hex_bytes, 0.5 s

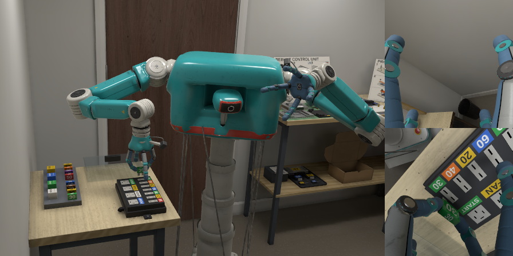R -152 627 1347, 0 100 0, -94 0 -34, 23, tips 0 -19 122, 75 0 122, 0 18 121, -76 0 122. L 280 286 1154, -67 11 -73, -73 5 68, 126, tips 0 73 123, 73 0 123, 0 -73 123, -73 0 123. Base. Camera 705, 2 33 94, 100 -5 0

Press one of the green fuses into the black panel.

82B7D38848017FE856F1F8008C97378008008008006FC6D980C8007FC800800800800800800000800800800800800800800800800800800800800800800
